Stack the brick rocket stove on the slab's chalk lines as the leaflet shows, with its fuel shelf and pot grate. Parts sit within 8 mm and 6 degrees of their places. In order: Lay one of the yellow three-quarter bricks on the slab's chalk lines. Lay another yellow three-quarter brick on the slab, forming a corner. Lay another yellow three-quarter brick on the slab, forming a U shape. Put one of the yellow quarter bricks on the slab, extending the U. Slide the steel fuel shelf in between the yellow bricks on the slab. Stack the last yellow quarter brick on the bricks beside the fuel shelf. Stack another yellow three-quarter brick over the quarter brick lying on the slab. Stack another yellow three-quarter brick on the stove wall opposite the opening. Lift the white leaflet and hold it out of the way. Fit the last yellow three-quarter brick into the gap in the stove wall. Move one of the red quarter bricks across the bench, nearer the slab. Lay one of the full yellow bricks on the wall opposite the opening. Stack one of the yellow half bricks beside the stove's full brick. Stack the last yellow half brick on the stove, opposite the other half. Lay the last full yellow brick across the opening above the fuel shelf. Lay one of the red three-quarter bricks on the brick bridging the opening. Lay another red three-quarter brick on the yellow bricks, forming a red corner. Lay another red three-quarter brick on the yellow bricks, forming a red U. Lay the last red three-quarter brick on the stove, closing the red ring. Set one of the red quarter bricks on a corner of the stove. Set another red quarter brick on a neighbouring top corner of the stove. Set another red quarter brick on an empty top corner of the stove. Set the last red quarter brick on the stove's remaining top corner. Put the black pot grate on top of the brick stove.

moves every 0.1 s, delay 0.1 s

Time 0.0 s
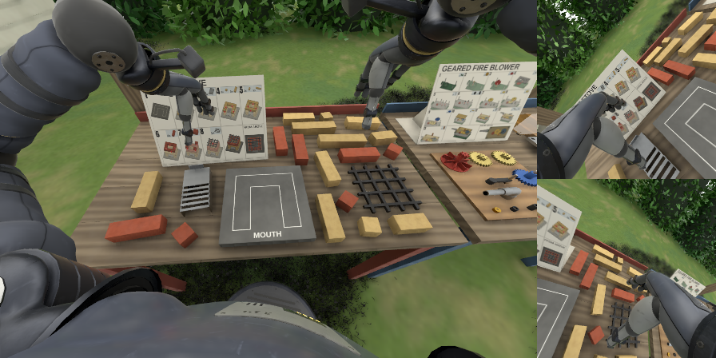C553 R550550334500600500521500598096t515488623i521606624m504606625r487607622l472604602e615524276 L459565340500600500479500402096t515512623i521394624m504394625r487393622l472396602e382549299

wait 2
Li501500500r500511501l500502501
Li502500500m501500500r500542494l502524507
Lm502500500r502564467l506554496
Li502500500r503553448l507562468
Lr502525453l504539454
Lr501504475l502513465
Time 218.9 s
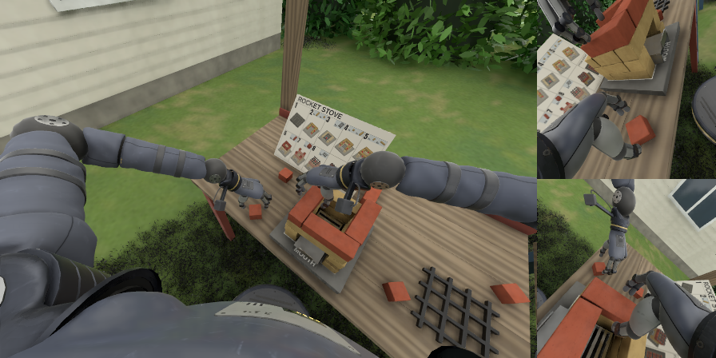C554 R534613319501600501424500565062t515508624i524585625m506585625r490541564l478539557e624557270 L488648330500600500400500492066t515493624i524413626m506412626r490460566l479461560e399556314

R538472516t500510500i500495500m500495500r500499500l501500500
R548475520t500504500i500498500m500498500r500499501l501500501
R555480524t500499500l500500501
R559485526i500502500r500500501
R560488526500499500500
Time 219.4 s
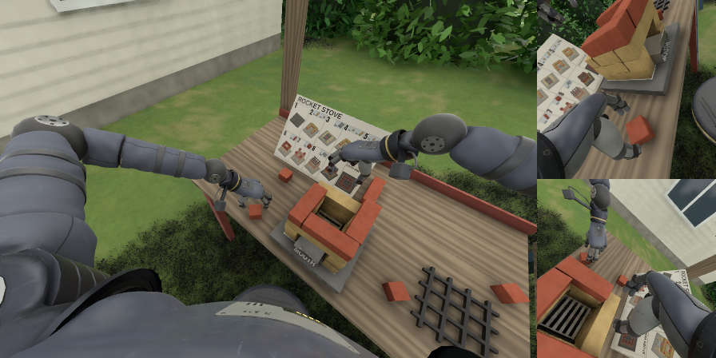C553 R559600330501600501424500565055t515513624i524582625m506583625r490540565l479539559e631551258 L487648330500600500400500492066t515493624i524413626m506412626r490460566l479461560e399556315

R560491526
R560493526e502498498
R561495526500499499500e499498503
R561497526e496502510
R555505524e495504512
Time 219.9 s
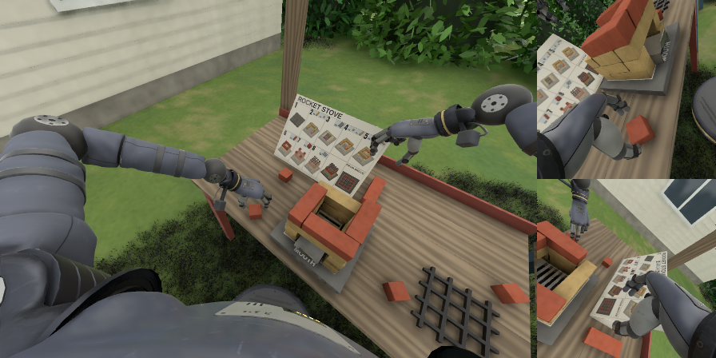C553 R592595344500600500423500564058t515511624i524583625m506583625r490540566l479539559e633550254 L487647330500600500400500492066t515493624i524413626m506412626r490460566l479461560e399556315

R548515521e493507516
R537528516e493512516
R525541511e494514512
R514552506
R506559502
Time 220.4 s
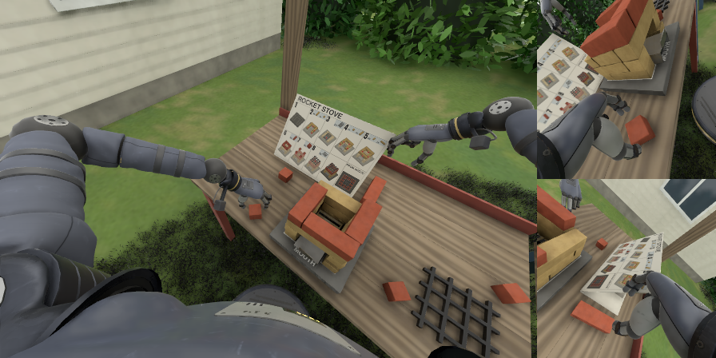C554 R613609353501600500423500564058t515511624i524583625m506583625r490540566l479539559e630555261 L487647330499600500400500492066t515493624i524413626m506412626r490460566l479461560e399556314

R501559500
R500552500500500500500
R499540500m500501500e492516507
R499526500
R500514500
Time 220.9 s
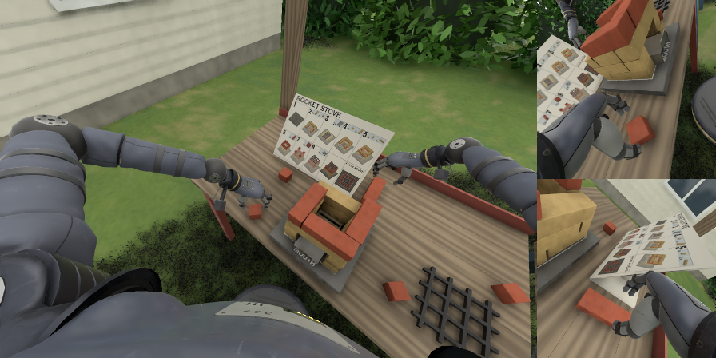C554 R614637353500600500423500564058t515511624i524583625m506583625r490540566l479539559e626568265 L487648330500600500400500492066t515493624i524413626m506412626r490460566l479461560e399556314

hold
hold
hold
hold
R499506500
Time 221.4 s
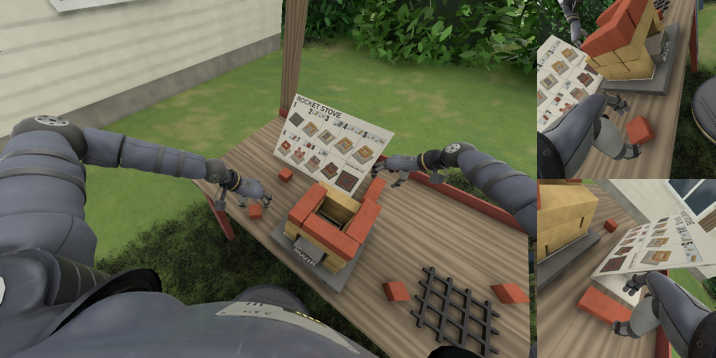C553 R614639353501600500423500564058t515510624i524583625m506583625r490540566l479539559e625570265 L487648330500600500400500492066t515493624i524413626m506412626r490460566l479461560e399556315

R499514500
R500521500
R500526500
R500527500
R500525500t500504500i500496500m500496500
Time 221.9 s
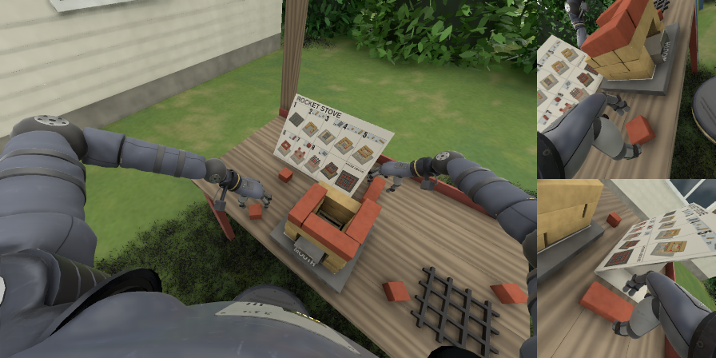C554 R614650353501600500423501564058t515510624i524583625m506583625r490540566l479539559e622574267 L487648330500600500400500492066t515493624i524413626m506412626r490460566l479461560e399556315

R499520500t500512500i500488500m500488500
R499514499t500512500i500488500m500488500
R500508499t500507500i500496500m500499500
R502505499t501510498i499497499m500497498r500500499l500500499
Rt502527493i499489498m500489496r500500497l500500497
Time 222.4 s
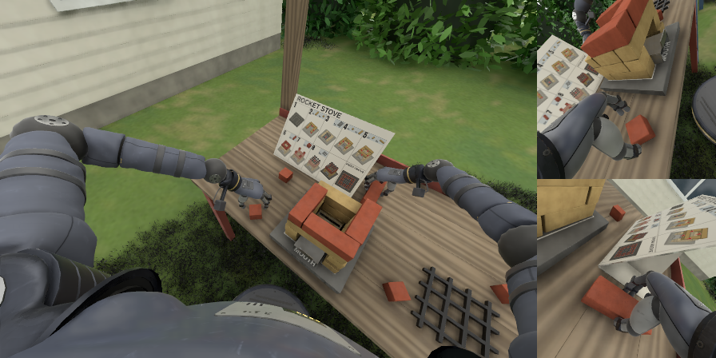C553 R614657354501600500423500564045t515517625i524576626m506577626r490540566l479539559e619580270 L488648330500600500400500492066t515493624i524413626m506412626r490460566l479461560e399556315

Rt504541485i498480495m499480493
Ri498479495r500500497l501501497
Rt504542484i498475494m499476493r500500497l501501498
Rl501501498
Rt504542483r500500497l500500498
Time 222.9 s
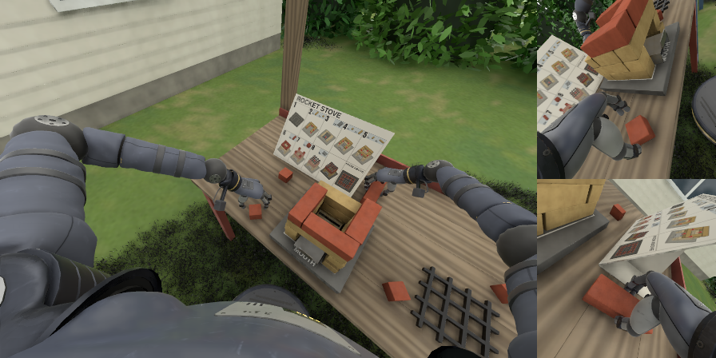C553 R614658354501600501423500564042t515520624i524576625m506576625r490540561l479540555e618580270 L488648330500600500400500492066t515493624i524413626m506412626r490460566l479461560e399556315

R500501499l500500498
R500496499m499478492r500500497l500500498
R500487499e507491497
R500472500t504542484i497477494r500501498l500501498e512482494
R500457501t504540485m499479493e515476492
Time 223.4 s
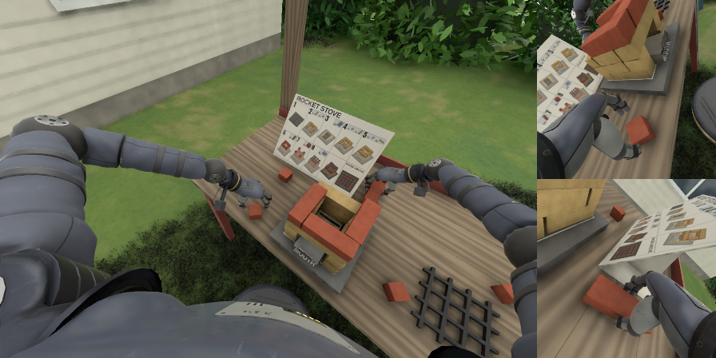C554 R613656353501600500423501564042t515519624i524576625m506576625r490540558l479540553e619579268 L487648330499600500400499492066t515493624i524413626m506412626r490460566l479461560e399556314

R499444500t504539485i498479494e516474490
R499436499t504538486i498479495m500480493r499501499l500501499e516471489
R500433500e513470491
R499435500t503538487i498480495m500481494r499501499e509472493
R497436499500501500500e508472493
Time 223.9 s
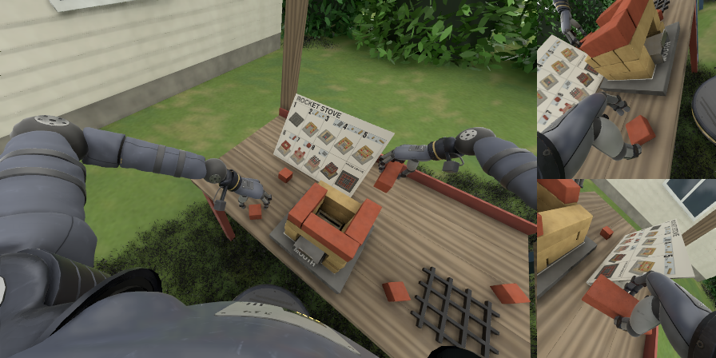C554 R614624353501600500423501564042t516519624i523576625m506576625r490542556l478542551e627564263 L487648330499600500400500492066t515493624i524413626m506412626r490460566l479461560e399556314

R495439498500504500500e507475493
R489448494500509500500e508480488
R481460491500515500500e510480482
R473475488500522500500t503537487r500501500
R467487485500527500500
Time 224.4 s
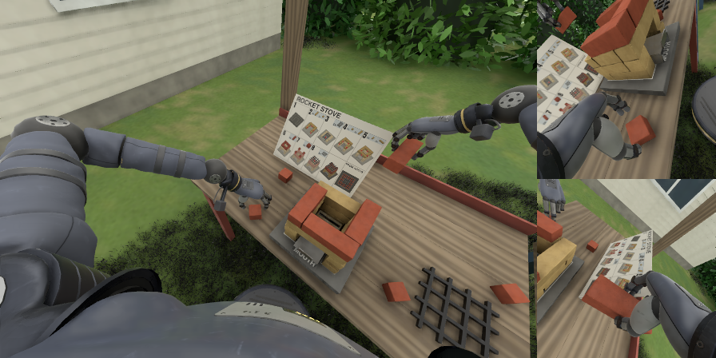C554 R607597351502600500436501577042t515519624i524576625m506576625r490542556l478542551e632551256 L487648330499600500400499492066t515493624i524413626m506412626r490460566l479461560e399556314

R464495484500529501500
R463500484500529501500
R463503484500529501500
R463505484500530501500
R462507484499531500500
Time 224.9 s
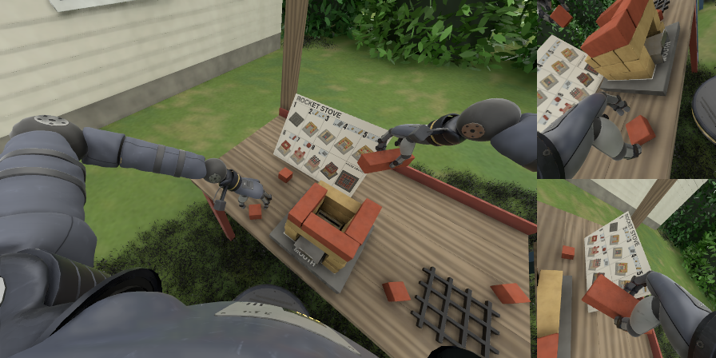C554 R588597342501600499485501599042t515519624i524576625m506576625r490543556l478542551e635547249 L487648330499600500400500492066t515493624i524413626m506412626r490460566l479461560e399556314

R461508484500532500500
R461509484500533500500
R462511484500532500500
R466511486500529500500
R471510487500525500500
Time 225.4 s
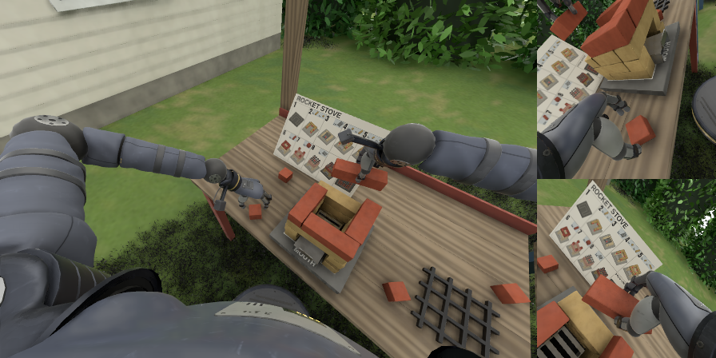C554 R567603333501600499543500590042t515519624i524576625m506576625r490543556l478542551e627548266 L487648330499600500400499492066t515493624i524413626m506412626r490460566l479461560e399556314

R478508490500518500500
R486505494500512500500
R493501496500507500500
hold
hold
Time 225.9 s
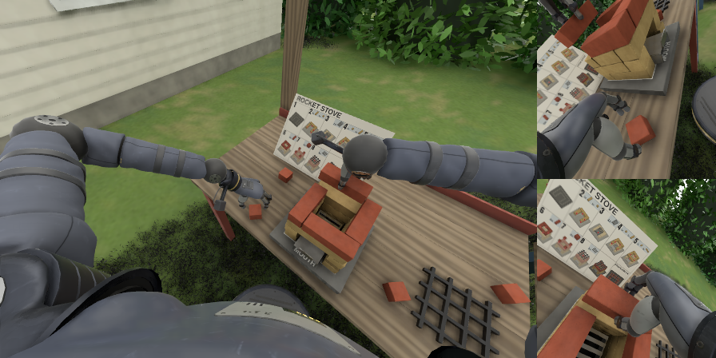C554 R559607329501600500565500576042t515519624i524576625m506576625r490543556l478542551e617552280 L488648330500600500400500492066t515493624i524413626m506412626r490460566l479461560e399556314

hold
hold
R499503500 L500506499
R498509499 L500512499
R498514499 L500517499
R499517500e499506501 L500519499t500496500i500502500m500504500
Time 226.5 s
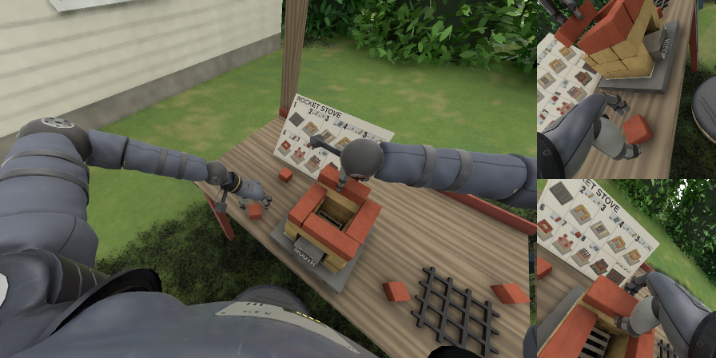C554 R558610329500600499565500576042t515519624i524576625m506576625r490543556l478542551e616553280 L488651330500600500400500492066t515493624i524413626m506412626r490460566l479461560e400558315

R500518500e498507501 L500518500t500488500i500510500m500512500
R500515499e499508500 L499514500m500512500
R500511499e499506500 L499508500t500489500i500511500m500512500
R500510499t502529492i499485497m499485496e499505500 L500504499t500491500m500506500
R500506499t501510498i500495499m500495499e500501500 Lt500495499i499505499m500504499
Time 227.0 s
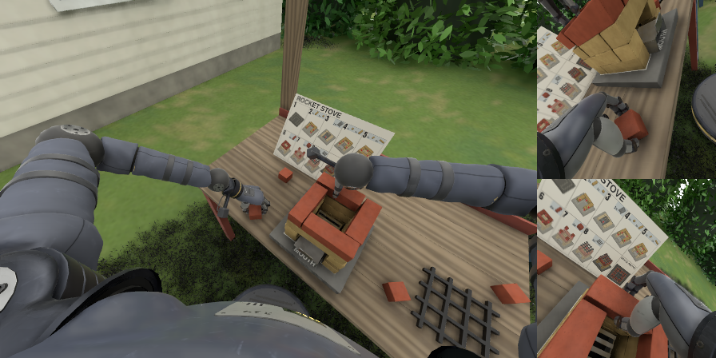C554 R558619329501600499565500576042t515519624i524576625m506576625r490543556l478542551e616558280 L488659330500600500400500492045t515483625i524423626m506424626r490460566l479461560e402562316

Rt500499500i500501500m500501500 Lt502477495i498512497m500511496r500499498l500499498
R499501500t500498500i500502500m500502500 Lt504461487i498520495m500519493r500500497l501500497
Rt500497500i500503500m500503500 Lt505456484i498522494m500521492
Rt500497500i500504500m500504500 Lt505456483i498524494m499523492r500500497l501499497
Rt500489500i500510500m500510500r500499502l500498503 Lr500500497l501500497
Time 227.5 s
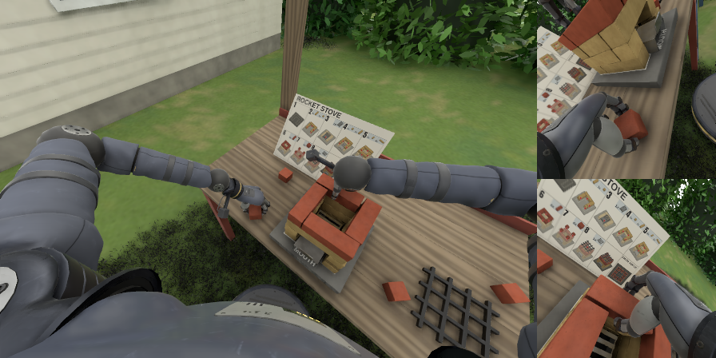C553 R558620329501600500565500576048t515516624i524579625m506579626r490543556l478542551e615558281 L488659330500600500400500492042t515481624i524425625m507425625r490460563l479461557e402562316

Rt500492500i500507500m500507500r500498506l500499503
Rt500495500i500503500m500503500r500499504l501498506 Lm499524491r500500497l500500498
Rr500499503l500499503
R500496500t500501500r500500502l501498504 L499498500t504460485i497523494m500522492r500499497l500500498
R501489499l501499503 L499492500t504461486i497522494m500521493l500499498
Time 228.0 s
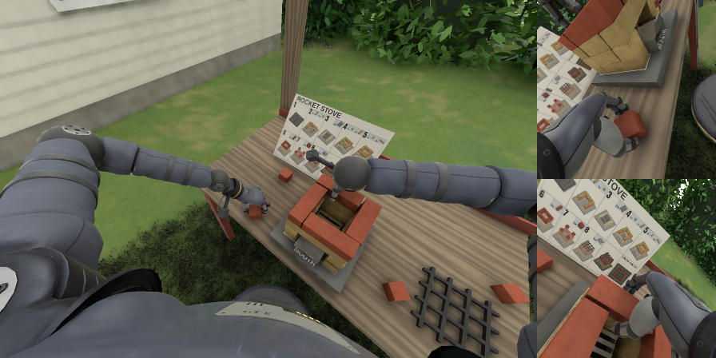C553 R558620329501600499565500576063t515508625i524585626m506585626r490541561l478540556e615558281 L488659330500600500400500492041t515481624i524425626m506425625r490460559l479460554e402562316

R505481497500499500500r500500502 L501480500t504462487i497521495
R512476493500498500500r500500502 L503468499t504463487m499520493r499499499
R524474486500496500500t500498500i500502500m500502500r500500502l500500501 L506457495500502500500t504464488i498520495r499499499l500499499
R537476480500493500500r500500502 L510448492500504500500e494473498
R548483474500491500500 L516444488500505500500
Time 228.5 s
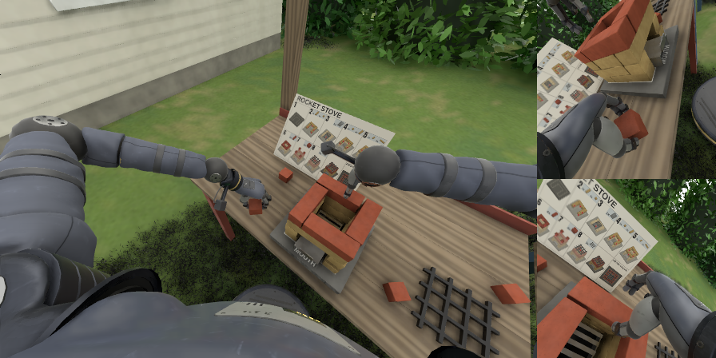C554 R566609325501600499561500579063t515508625i524586626m506586626r490541564l479539559e622553274 L489643329500600500400500494042t515482624i524425626m507425625r490459557l478459552e399556314

R556491470500491500500 L522444484500507500500r500499499l500499499
R559500468500490500500r500499501 L526445482500509501500e512474507
R559507468499490500500 L528447480500510501500e516473509
R558513468499490500500 L531451478499511500500e523476511
R558517468500490500500 L534458476499512500500e528479513
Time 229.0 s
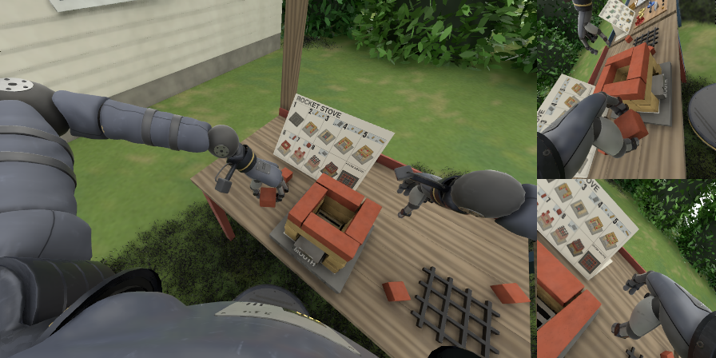C553 R596607309501600499545501589065t515507625i524587626m506587626r490540566l479539559e638550231 L502613320499600501400499510042t516482624i524425626m507425625r490458556l478458551e402541317

R558520469500490500500 L537467473500513500500e535482515
R558523469500490500500 L542477470500514500500e544488517
R557524469500490500500 L547488468500516499500e551495518
R557524470500490500500e485496462 L549498465499517499500e559500516
R555524471501490500500e489496474 L549504465499517500500e563504512
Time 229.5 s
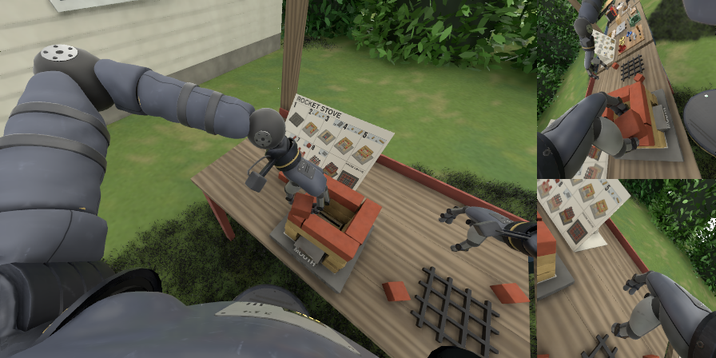C553 R628620291500600499527501596065t515507625i524587626m506587626r490540566l479539559e633550193 L525600303500600501407499537042t516482624i524425626m507425625r490458556l478458551e424533325

R553524472501490500500e493496486 L547507467500516500500
R551523473500490499500e497499495 L541509470500514499500
R549523474500491499500e500503499 L534509476500512499500
R547524474500491500500e502509503 L527509481500509499500
R549525474500490500500 L519507486500507499500
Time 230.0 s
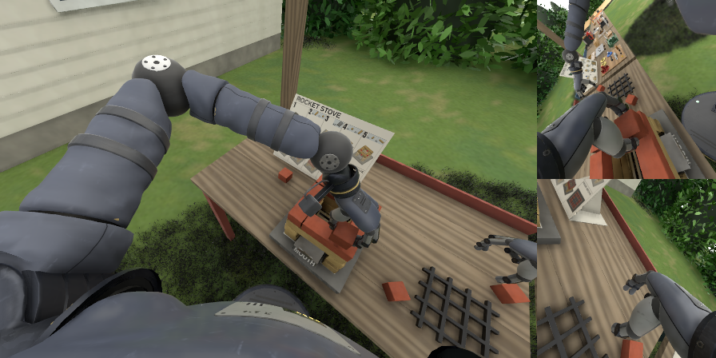C553 R657633276500600499511501599065t515507625i524587626m506587626r490540566l479539559e630549186 L548605287499600501421499561042t516482624i524425626m507425625r490458556l478458551e455538329

R550527473500490499500 L512504491500505500500
R546524475500491499500 L506501496
R538520480500493500500 L501500499500500499500
R526514486501495499500 Lt502464488m499519494r500499500
R516508491500497499500
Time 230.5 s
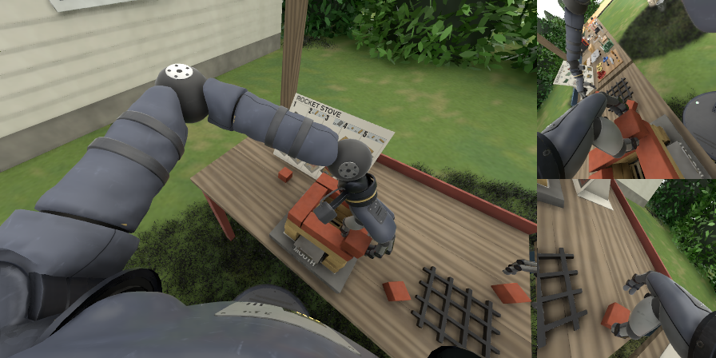C553 R681646263500600500495500600065t515507625i524587626m506587626r490540566l479539559e633556195 L553606283500600501424499565042t516482624i524425626m507425625r490458556l478458551e463541328

R508503495
R503501499500500499500
hold
hold
L499502501
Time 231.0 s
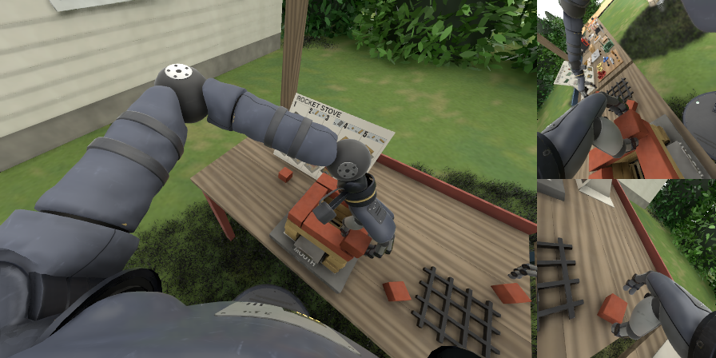C553 R684647261501600500493500600065t515507625i524587626m506587626r490540566l479539559e635556200 L553606283500600501424500565042t515482624i524425626m506425625r490457556l478458551e463541328

L499505501
L500507501
L500508500
L500507500
L499506500t502472493i499515497m499515496
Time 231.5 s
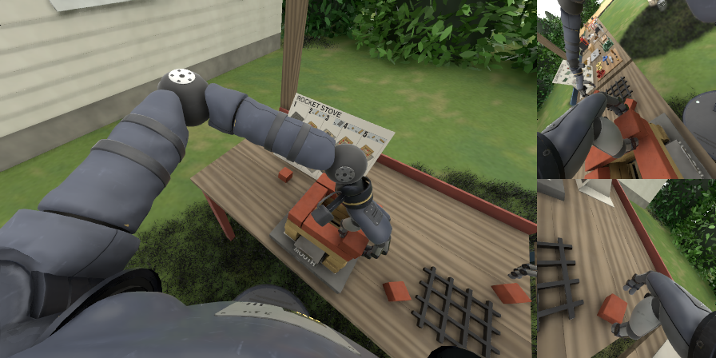C554 R684647261501600500493500600065t515507625i524587626m506587626r490540566l479539559e635556199 L553609284500600501424500565042t515482624i524425626m506425625r490457556l478458551e463543328

L499504500t501490499i500505500m500505499
Lt500501500i500499500m500499500
Lt500502500i500498500m500498500
Lt500502500i500496500m500497500
Lt500503500i500496500m500496500
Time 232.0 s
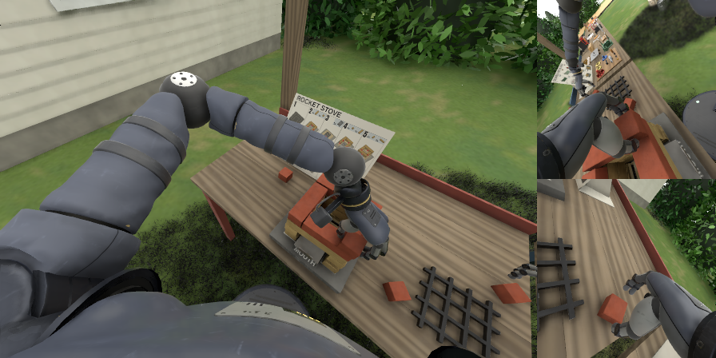C553 R684647261501600500493500600065t515507625i524587626m506587626r490540566l479539559e635556199 L553611284500600501424500565047t514485625i524423626m506423626r490457556l478458551e464544328

Lt500511500i500490500m500490500r500502504l500502503
Lt500508500i499494500m500493500r500501503
Lt501504500m500496500r500502507l501502506
R499500500 Lr500500504l501501503
R499504500e502496506 Lr500501503
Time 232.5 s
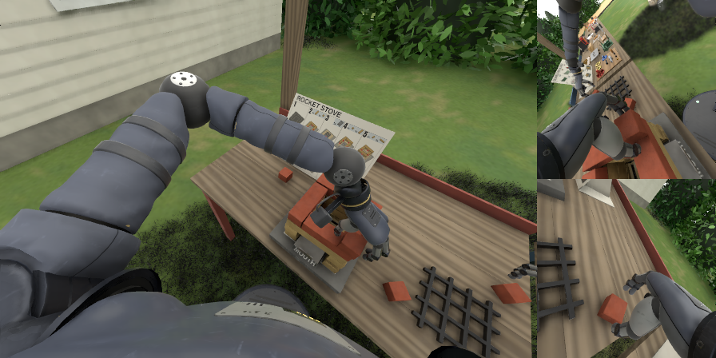C553 R684647261501600500493500600065t515507625i524587626m506587626r490540566l479539559e635556199 L553611284500600501424500565063t515493625i523415626m506414626r490459561l478460555e464544328

R499508500e504494512 Lr500500502l500500502
R499507500e503496510 Lr500500502
Lr500500502
Lr500500502l500500502
L500500499t500499500
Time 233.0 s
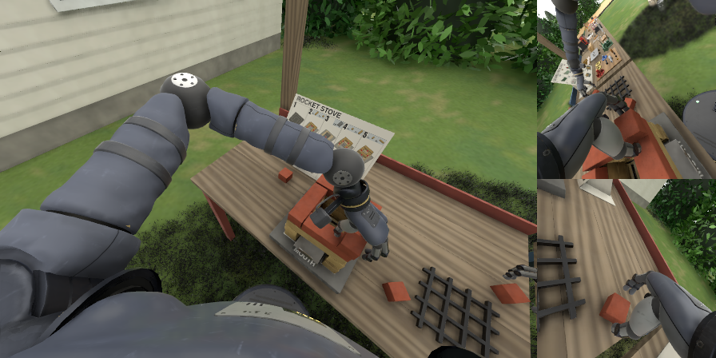C554 R684650261501600500493500600065t515507625i524587626m506587626r490540566l479539559e636555203 L552611284500600501424500565062t515492625i523415626m506415626r490459564l478460558e464544328

Lr500501501
Ll501500501
hold
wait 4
R499492500
R499484500
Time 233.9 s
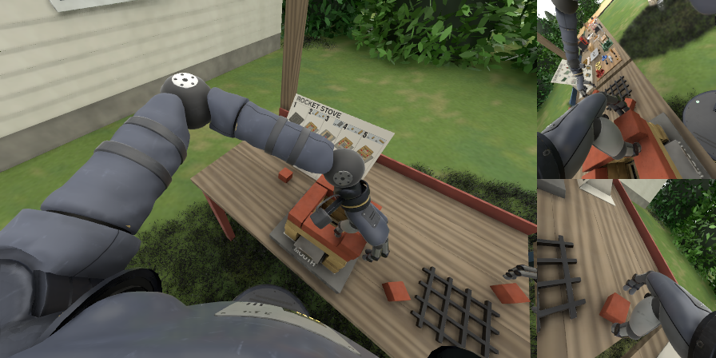C553 R684650261501600500493500600065t515507625i524587626m506587626r490540566l479539559e636555203 L553611284500600501424500565061t515491625i523415626m506415626r490460566l479461560e464544328

R500476499
R500472500
R500475500
R500480500
R500483500
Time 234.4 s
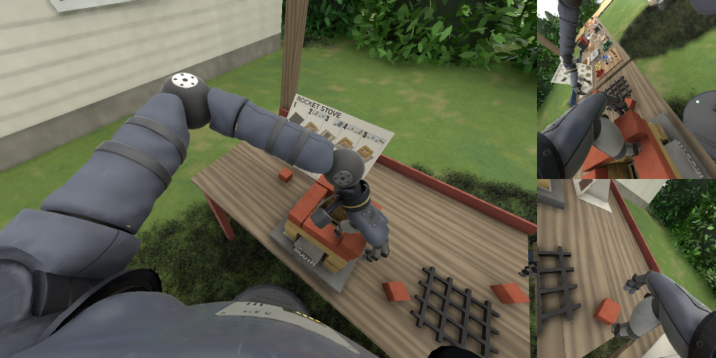C553 R684638261501600500493500600065t515507625i524587626m506587626r490540566l479539559e633554194 L553611284500600501424500565061t515491625i523415626m506415626r490460566l479461560e464544328

R500484500
R499489500
R499494500
R500497500
hold
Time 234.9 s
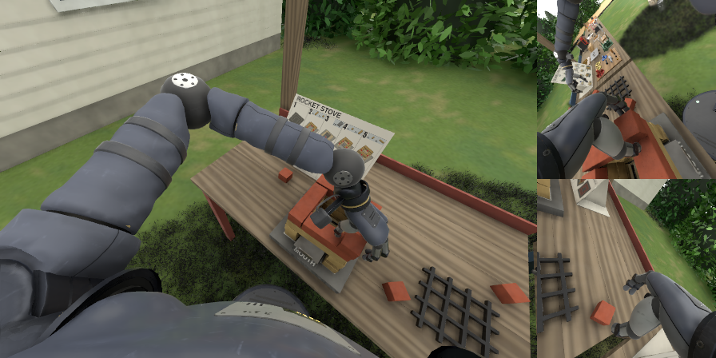C553 R684631261501600500493500600065t515507625i524587626m506587626r490540566l479539559e632554191 L553611284500600501424500565061t515491625i523415626m506415626r490460566l479461560e464544328

hold
hold
hold
Re499509498
Re498512497
Re497512496
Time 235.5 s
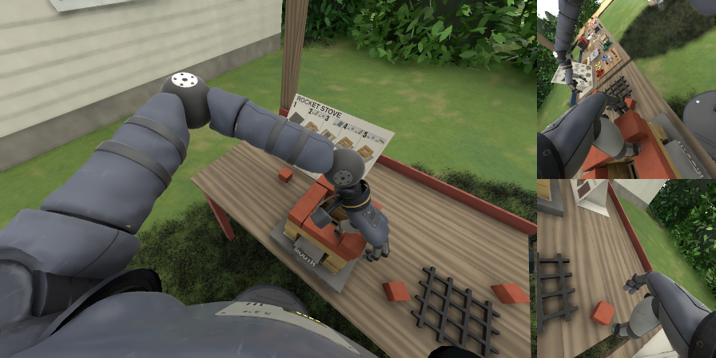C554 R684631261501600500493500600065t515507625i524587626m506587626r490540566l479539559e632555190 L553611284500600501424500565061t515491625i523415626m506415626r490460566l479461560e464544328

Re498512497
Re497514497
Re497515498
Re496516498
Re497516499
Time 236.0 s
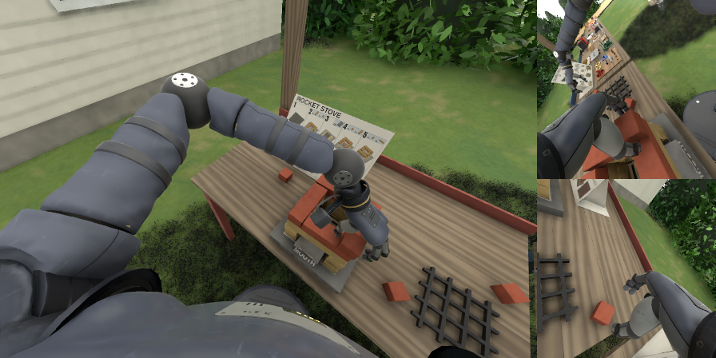C553 R684631261501600500493500600065t515507625i524587626m506587626r490540566l479539559e630562189 L553611284500600501424500565061t515491625i523415626m506415626r490460566l479461560e464544328

R500503500t500496500i500504500m500504500e498513501
R500510501500499500500e500509504
R500519500t500496500e502504506
R500527500e502506507
R501530499e497521507
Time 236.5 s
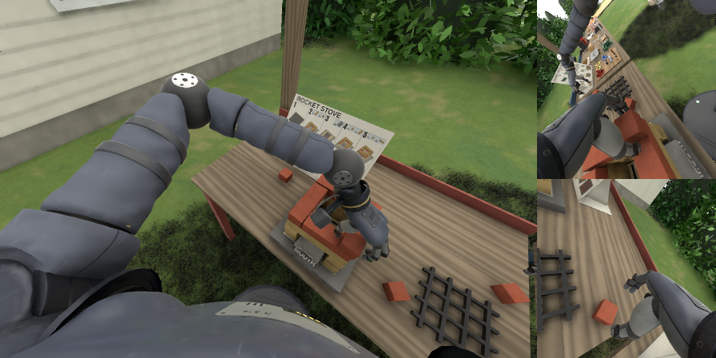C553 R684637261501600499492501600073t515503625i524591626m506591626r490540566l479539559e630568190 L553611284500600501424500565061t515491625i523415626m506415626r490460566l479461560e464544328

R501527499e490541508
R500525500e485549511
R499525501e486542514
R499525501e489532516
R499521501t500508500i500492500m500492500e491523514
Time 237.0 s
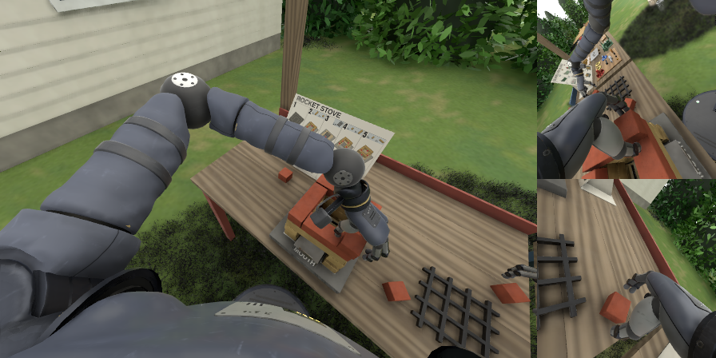C553 R684652261501600500492500600074t515502625i524591626m506591626r490540566l479539559e625587196 L553611284500600501424500565061t515491625i523415626m506415626r490460566l479461560e464544328

R499516501t500511500i500489500m500488500e494515510
R500510500t500511500i500489500m500488500e497509506
R500505500t500510500i500489500m500488500e499504503
Rt500510500i500488500m500489500e499501501
Rt500509500i500494500m500494500
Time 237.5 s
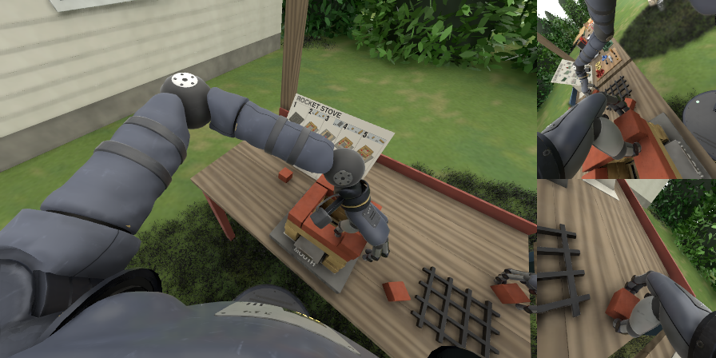C553 R684659261501600500492500600046t515515625i524577626m506576626r490540566l479539559e622595201 L553611284500600501424500565061t515491625i523415626m506415626r490460566l479461560e464544328

R500500499t500506499i499497499m500496498
Rt502524494i498490497m499489495r500501498l500501498
Rt504539487i498481495m499481492r500500497l501500497
Rt504543484i498478494m499479492
Rt504544483i498476493m499476491r500500497l501501497
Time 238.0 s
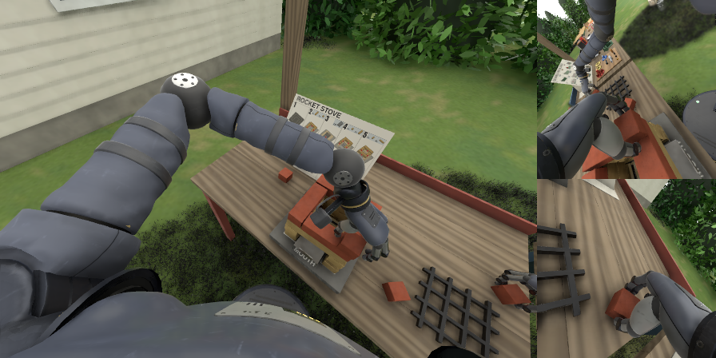C553 R684659261501600500492500600042t515517624i524574625m506574625r490540564l479539557e621595201 L553611284500600501424500565061t515491625i523415626m506415626r490460566l479461560e464544328

Rr500500497l501501498
Ri498475493l500500498
R500495500r500500497l500500498 L499496500
R500489500 L499490500
R498479501t503542485i498477494m500478492r500501497l500501498 L499483501500499500500
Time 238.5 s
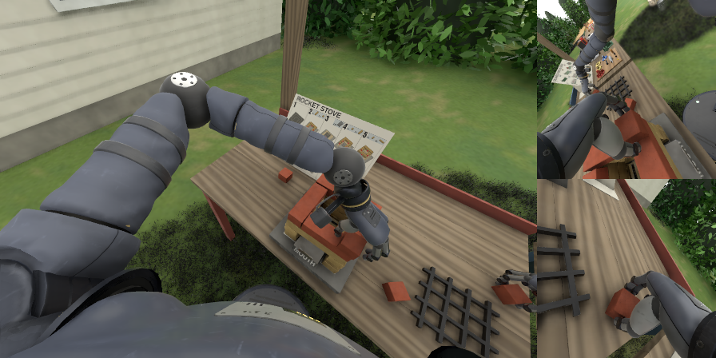C554 R684658261501600500492501600041t515517624i524574625m505574625r490540560l479540554e621595201 L552610284500600501424500565061t515491625i523415626m506415626r490460566l479461560e463544328

R494468503500499500500t503540486i498478495m500479493l500501498 L497477504500498500500
R487459506500497500500t503539487i498479495m500480493r500501498 L495474512500494500500t500503500i500498500m500498500e488482500
R477455511500495500500t503537488i498480495r500501498l500501499 L491474524500489500500e480478500
R465458516500493500500t503535489i498481495m500481494l500501499 L486479536500483500500
R455464521500491500500t502534490i498482495m500482494r499501499 L482488547500478500500
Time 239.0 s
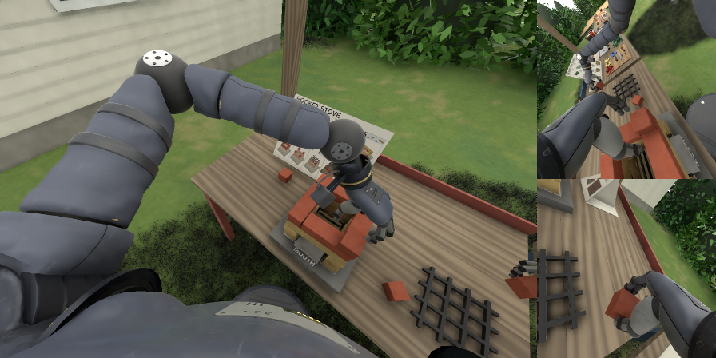C553 R677639265501600500487500599042t515517624i524574626m506574625r490541557l478541551e621590193 L550598292500600501416500555065t515493625i523413626m506413626r490460566l479461560e457536328

R448468525500489500500t502532491i498483496m500483495r499502499e497499493 L480497555499474500500e465488498
R445471527500488501500e499500498 L479503559500472500500
R445474527500488501500t503531491e502498501 L479508560500471500500
R445475526500488501500e508488502 L479511560500471500500
R445475527500488501500t503533490e515475502 L480516558501473501500
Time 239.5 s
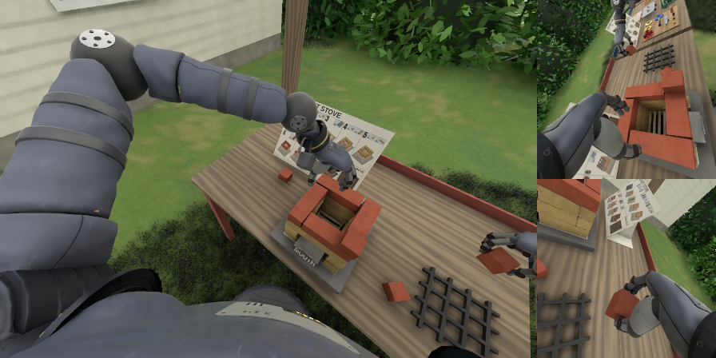C554 R648622279502600500466501594042t515517624i524574626m507574626r490543556l478542551e621588189 L539598323500600500400500506066t515494625i523413626m506413626r490460566l479461560e439529327

R444476527500488500500t504536489i498482495m499481493e521461505 L481522554501474501500
R443477528500488500500t504538488i497481495e524451511 L482530551500476500500
R442478528501488501500m499480493e524445521 L483537547501478500500
R442480529501488501500e522447530 L485543543501480500500
R442482529500488501500e519453540 L486548540501481500500
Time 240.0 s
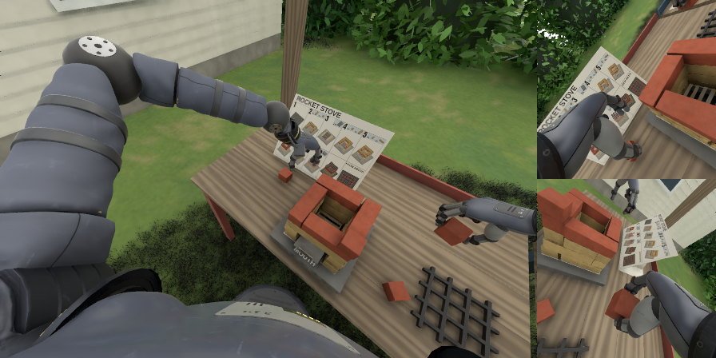C553 R617610294502600500446501584042t515517624i523573625m507574626r490543556l478542551e632566194 L529614351499600500408499460066t515494625i523413626m506413626r490460566l479461560e435531327

R441486529500488501500 L487551537500482500500
R442491529501488501500 L488551536500483500500
R447496526501488501500 L489548533501484500500
R455500523501490500500 L490540528501486500500
R466503517501493500500 L493530520501490500500
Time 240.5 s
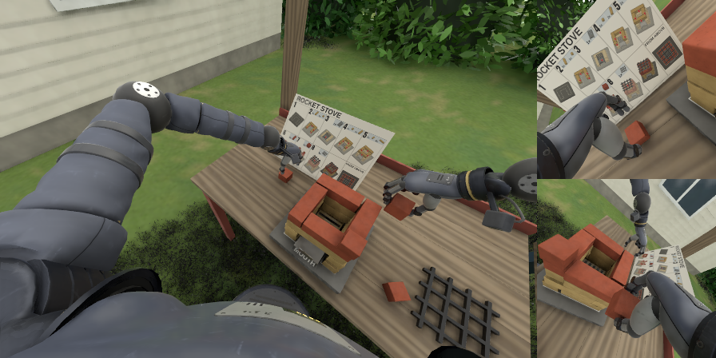C554 R586605308501600500428501569042t515517624i523573625m507574626r490543556l478542551e639546220 L522640371500600499426499433066t515494625i523413626m506413626r490460566l479461560e440548329

R478504511501496501500 L496519513501494500500
R489502506501498501500 L499510506501496500500
R497500502
R500499500
L500500500
